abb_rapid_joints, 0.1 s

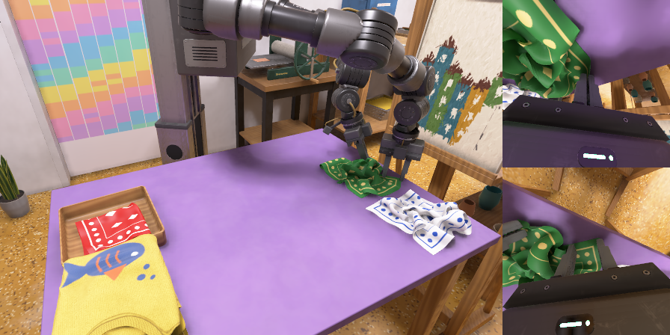R joints 83 8 -122 59 -58 11 -107, 611 -166 815, 0 0 -100, 95 -30 0, 39. L joints 74 -8 -109 76 -58 -35 152, 537 -83 821, 43 -13 -89, 29 96 0, 2. Torso joints 789. Base. Camera 313 -1035 1335, -14 84 -52, 99 16 0
T_ROB_R: MoveAbsJ [83.5,8.4,-122.1,59.0,-58.0,10.5,-107.2], vmax, fine, tool0;
T_ROB_R: g_MoveTo 38.8;
T_ROB_L: MoveAbsJ [74.3,-8.1,-108.9,75.7,-57.8,-35.5,152.4], vmax, fine, tool0;
T_ROB_L: g_MoveTo 2.2;
Set_torso [789.5];
Set_base [0.0,0.0,0.0];

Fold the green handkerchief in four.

T_ROB_R: MoveAbsJ [83.1,8.2,-122.2,58.6,-57.8,10.5,-107.3], vmax, fine, tool0;
T_ROB_L: MoveAbsJ [74.2,-8.1,-108.9,75.7,-57.8,-35.5,152.4], vmax, fine, tool0;
T_ROB_L: g_MoveTo 0.0;
